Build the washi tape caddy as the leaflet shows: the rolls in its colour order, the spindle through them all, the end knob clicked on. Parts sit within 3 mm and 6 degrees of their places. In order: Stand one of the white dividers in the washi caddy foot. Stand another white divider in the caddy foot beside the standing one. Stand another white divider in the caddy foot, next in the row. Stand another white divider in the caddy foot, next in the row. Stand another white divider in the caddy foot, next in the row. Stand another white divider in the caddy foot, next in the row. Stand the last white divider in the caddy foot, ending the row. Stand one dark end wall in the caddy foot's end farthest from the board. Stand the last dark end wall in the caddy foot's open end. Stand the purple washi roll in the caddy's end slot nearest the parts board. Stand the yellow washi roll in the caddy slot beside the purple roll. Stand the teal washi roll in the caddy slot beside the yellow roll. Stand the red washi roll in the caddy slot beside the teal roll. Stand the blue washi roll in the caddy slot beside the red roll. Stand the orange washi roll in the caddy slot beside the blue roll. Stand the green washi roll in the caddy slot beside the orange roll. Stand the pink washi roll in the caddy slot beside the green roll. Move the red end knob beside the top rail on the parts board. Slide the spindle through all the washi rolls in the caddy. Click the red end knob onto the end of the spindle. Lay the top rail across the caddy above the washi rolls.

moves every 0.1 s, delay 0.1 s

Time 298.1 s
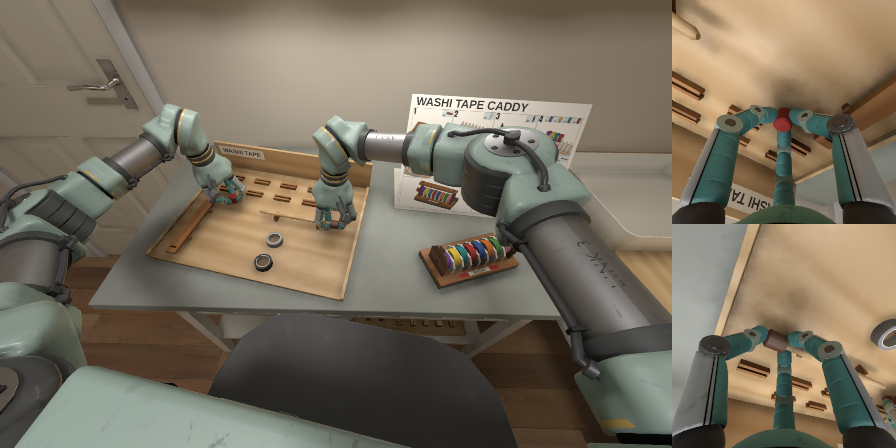C550 R495626360493600502403493522021t500471647i511507649m489507649e552551316 L424628384512598514436519426016t500515645i514492646m486492646e388575311 E512550

R501463498 L501469499
R501469498 L501474499
R501480498 L501483498
R501490498
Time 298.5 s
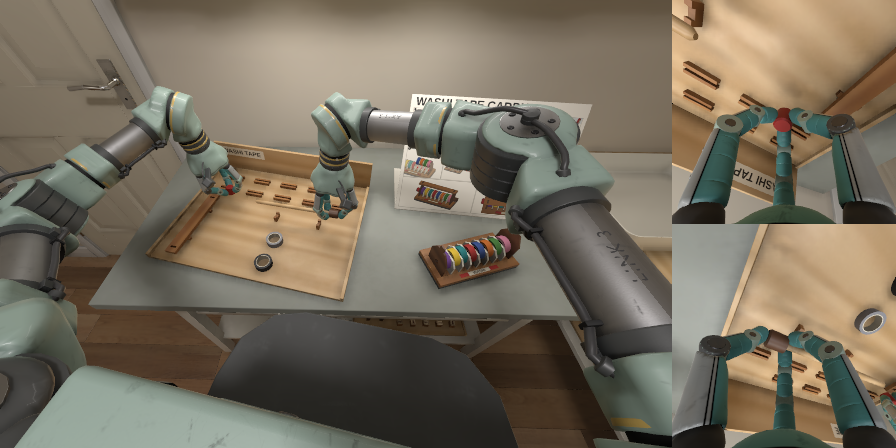C550 R495616360493600502403493522021t500472647i512507649m489508649e553544315 L424619385512598514436519426016t500515645i514492646m486492646e387570312 E512550

hold
hold
hold
Li482510489m518508490
hold
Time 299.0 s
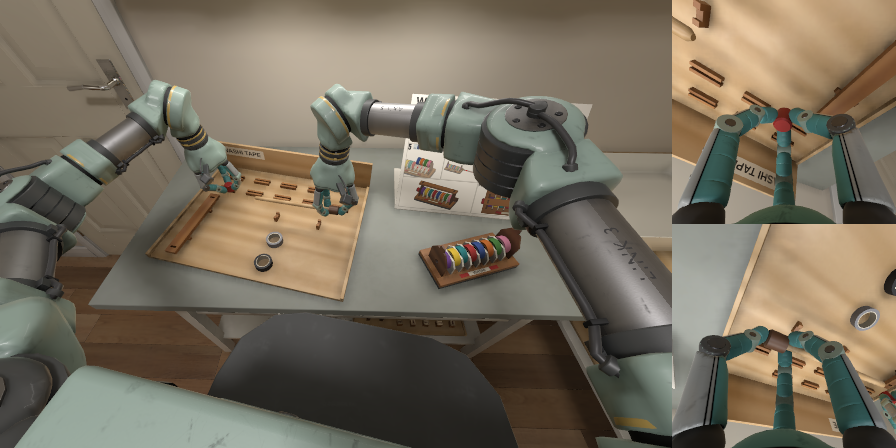C550 R495613360493600502403493522021t500472647i512507649m489508649e553543315 L424617384512598514436519426016t500515645i514492646m486492646e387569312 E512550

hold
L502497499
hold
hold
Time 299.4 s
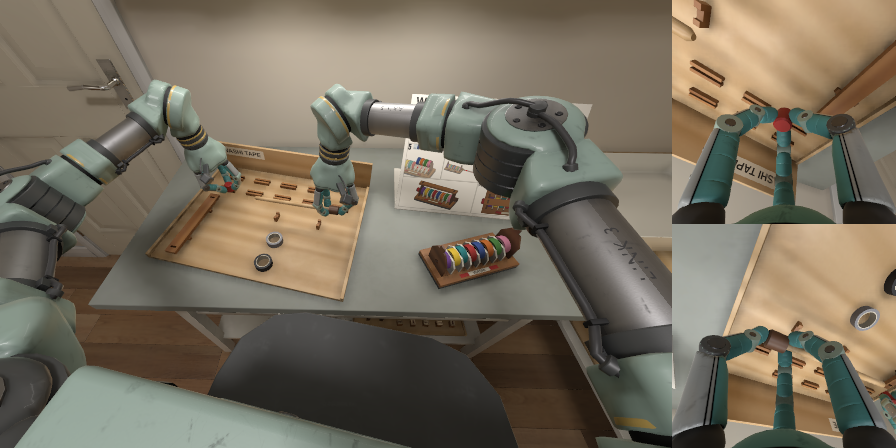C550 R495613360493600502403493522021t500472647i512507649m489508649e553543315 L424617384512598514436519426016t500515645i515492646m486492646e387569313 E512550

hold
hold
B500497501
B501488505
B502475511
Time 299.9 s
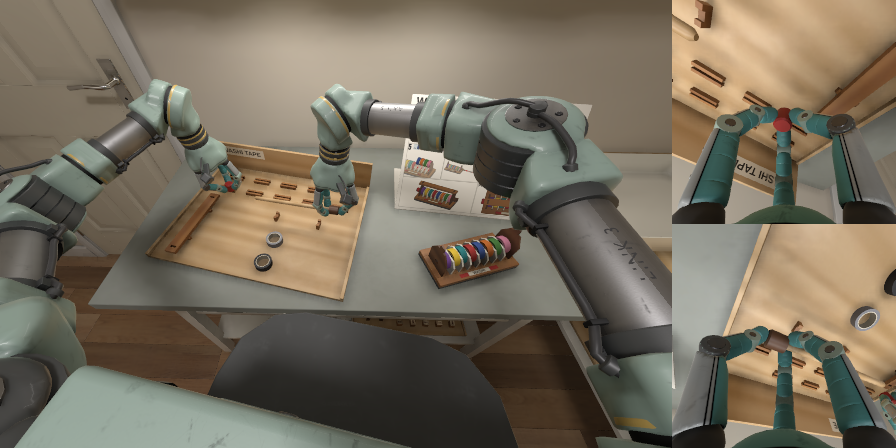C550 R495614360493600501403493522021t500472647i512507649m489508649e554543315 L425617384513598514436519426016t500515645i515492646m486492646e388569313 E512550

B503462516
B504451520
B506443524
L501498498500500500500 B506438526
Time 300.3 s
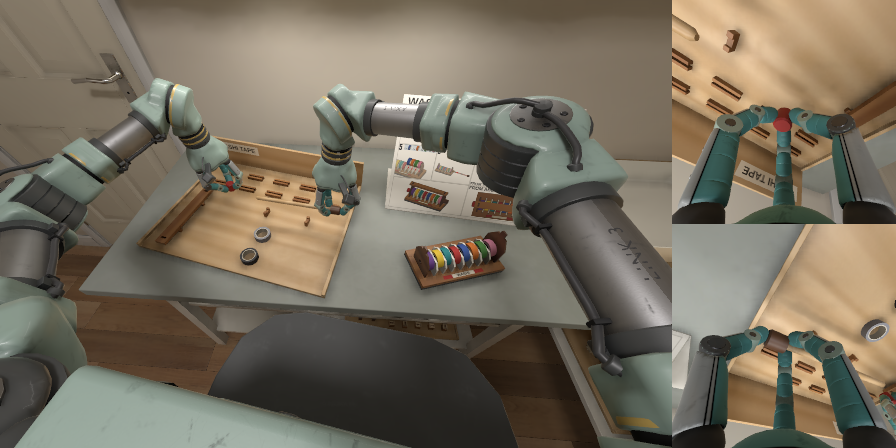C550 R496613360493600502403493522021t500472647i512507649m489508649e553543315 L426617384512598514436519426016t500515645i515492646m486492646e386569314 E512550

B506437527
L498500499 B506438527
B506442525
B505449521
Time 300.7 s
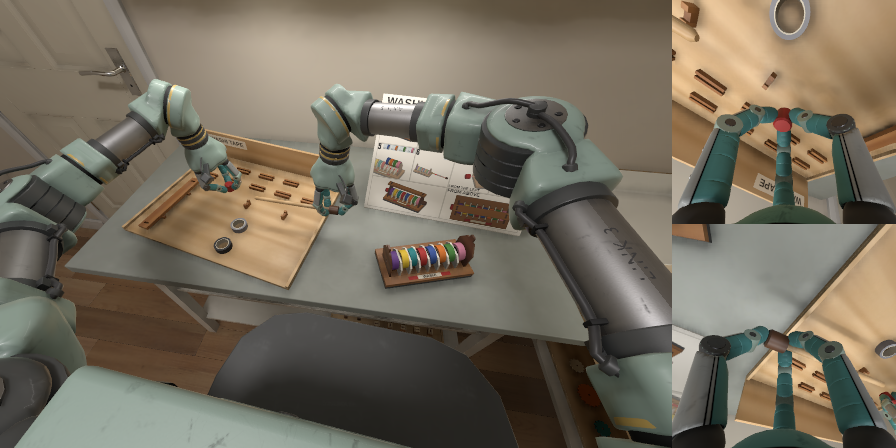C550 R494613360493600502403493522021t500472647i512507649m489508649e550543315 L424617384512598514436519426016t500515645i515492646m486492646e384569314 E512550

B503459517
B502471512
B501484507
hold
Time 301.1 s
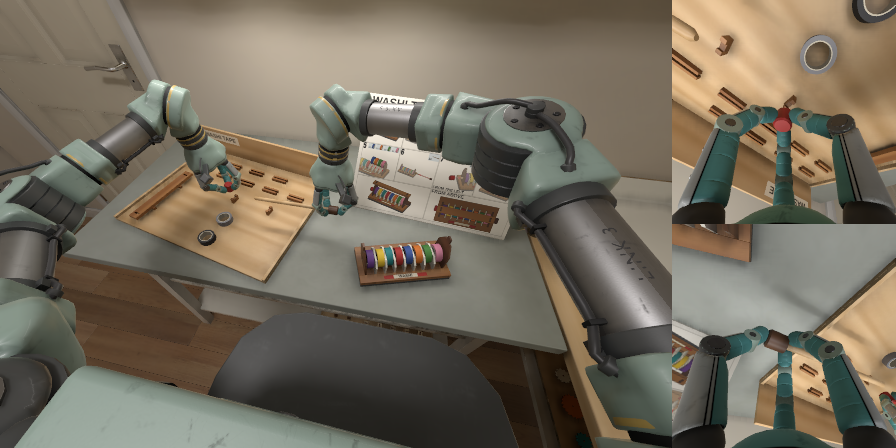C550 R494613360493600502403492522021t500472647i512507649m489508649e550543316 L423617385512598514436519426016t500515645i515492646m486492646e384569313 E512550

hold
hold
hold
hold
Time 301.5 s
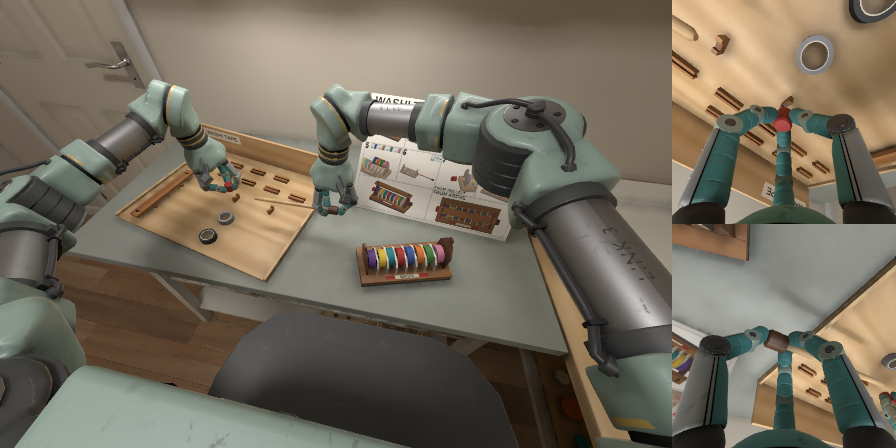C550 R495614360493600501403493522021t500472647i512507649m489508649e554543315 L424617384513598514436519426016t500515645i515492646m486492646e388569312 E512550

hold
hold
hold
hold
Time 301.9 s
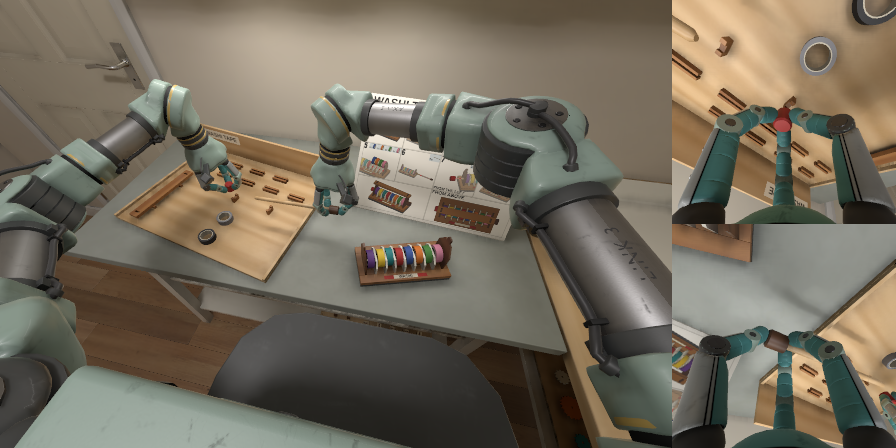C550 R494613360493600502403493522021t500472647i512507649m489508649e553543315 L424617384512598514436519426016t500515645i515492646m486492646e387569313 E512550

hold
hold
hold
R507490497
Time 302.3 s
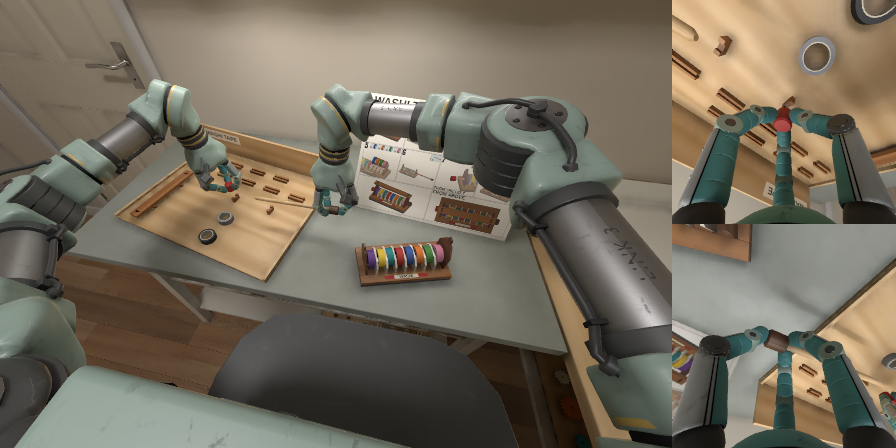C550 R495613360493600502403493522021t500472647i512507649m489508649e553543315 L424617384513598514436519426016t500515645i515492646m486492646e387569313 E512550

R514482496500499500500
R533480493500498500500
R551484490500496500500
R566488488500495501500
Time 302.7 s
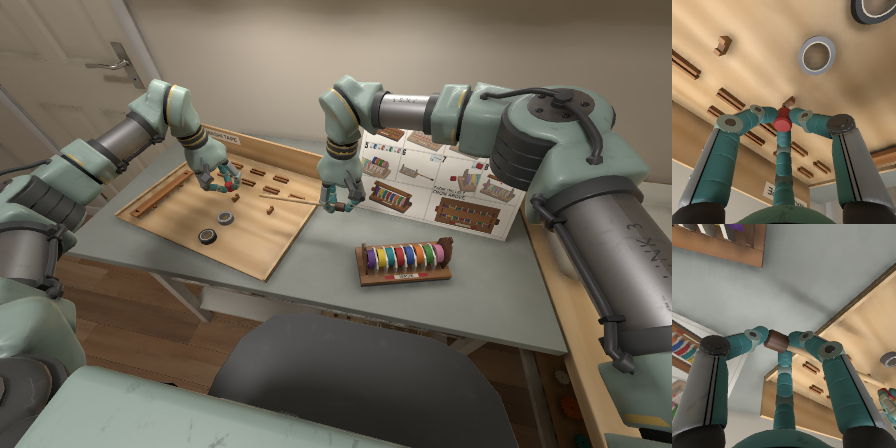C550 R500609359493600501402493521021t500472647i512507649m489508649e558540315 L424617384513598514436519426016t500515645i515492646m486492646e387569313 E512550

R573492487500494501500
R575493486500494501500
R575494486500494500500
R575494486500495500500
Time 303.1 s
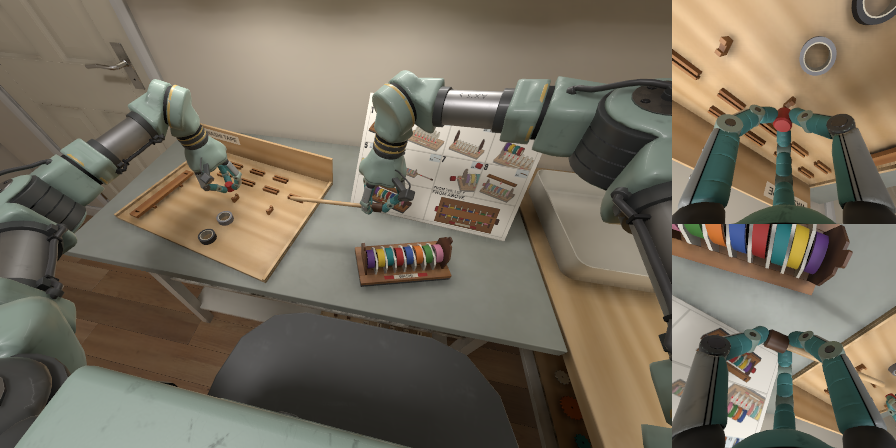C550 R523607356492600502401492515021t500472647i512507649m489508649e578537311 L424617384513598514436519426016t500515645i515492646m486492646e387569313 E512550

R575495486499495500500
R576494486499495500500
R576494486499494500500
R576494485500494500500
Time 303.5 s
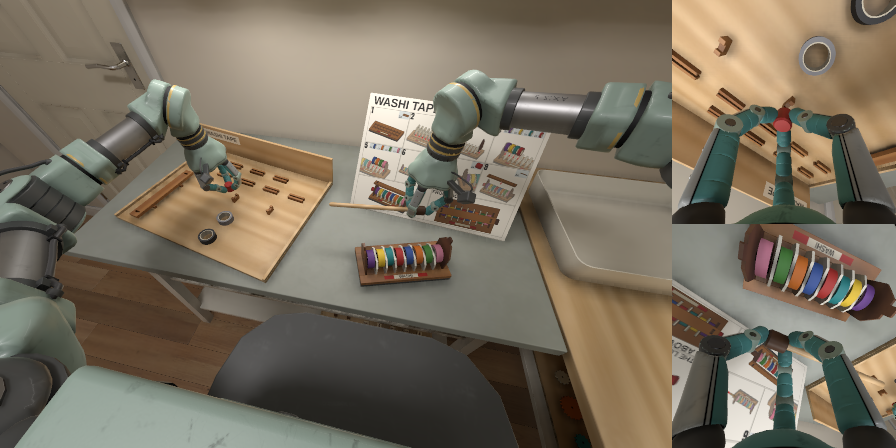C550 R547605352492600501401492509021t500472647i512507649m489508649e598535302 L424617384513598514436519426016t500515645i515492646m486492646e387569313 E512550

R575495485500494500500
R575494486500495500500
R575494486500495500500
R575495486500495500500 Lt500488494m517509490
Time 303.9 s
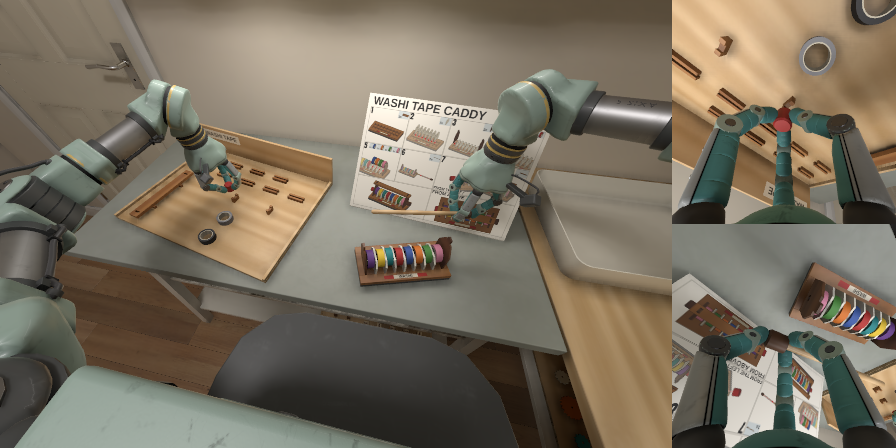C550 R570604348491600500400491503021t500472647i512507649m489508649e613534291 L424617384513598514436519426016t500515645i515492646m486492646e386569313 E512550

R575495486500494500500
R575495486500494500500
R575497487500494500500
R572505487500495500500
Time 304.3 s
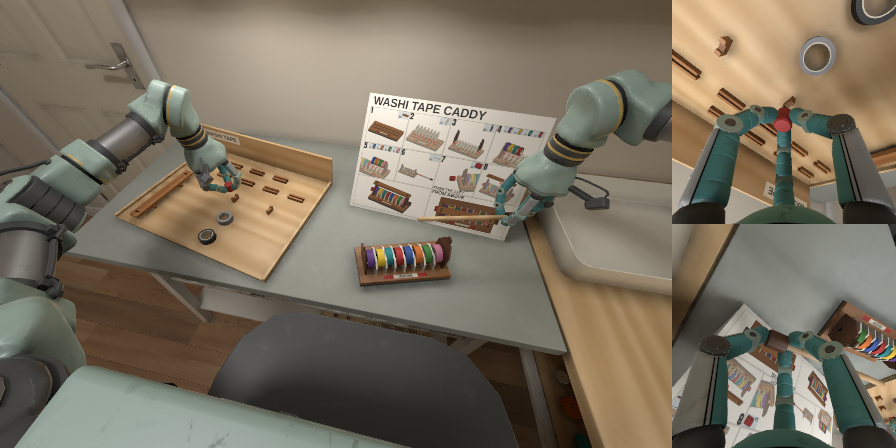C550 R594603344491600500400491496021t500472647i512507649m489508649e623534280 L424617385513598514436519426016t500516645i514492646m486492646e386569313 E512550

R566517488500495500500
R548537490
R527552493
R505554495500499499500e500526506
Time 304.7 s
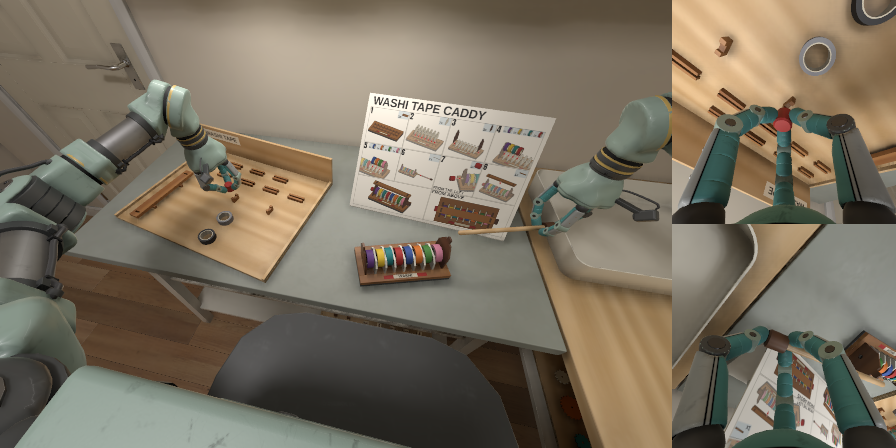C550 R614610341491600499401490491021t500472647i512507649m489508649e629537273 L424617385512598514436519426016t500516645i514492646m486492646e386569313 E512550

R490544497
R487527497
hold
R496504498
